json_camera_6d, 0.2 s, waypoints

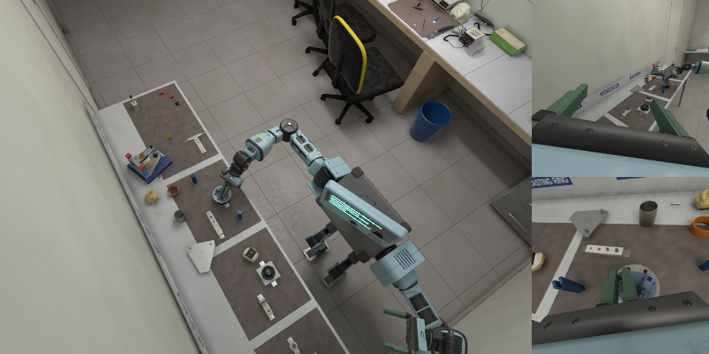R -220 85 1712, -49 82 30, -79 -56 24, 8. L 419 521 1149, -97 -22 14, 25 -65 72, 110. Base. Camera 2513, 4 -46 -89
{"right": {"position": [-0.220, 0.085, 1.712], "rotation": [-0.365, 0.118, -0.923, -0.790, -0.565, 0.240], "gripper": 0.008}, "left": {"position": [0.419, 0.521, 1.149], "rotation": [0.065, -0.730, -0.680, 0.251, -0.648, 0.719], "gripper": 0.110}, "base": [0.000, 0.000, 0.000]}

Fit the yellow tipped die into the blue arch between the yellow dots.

{"right": {"position": [-0.221, 0.091, 1.723], "rotation": [-0.365, 0.117, -0.923, -0.789, -0.565, 0.241], "gripper": 0.005}, "left": {"position": [0.419, 0.521, 1.149], "rotation": [0.064, -0.731, -0.680, 0.250, -0.648, 0.720], "gripper": 0.110}, "base": [-0.001, 0.000, 0.000]}
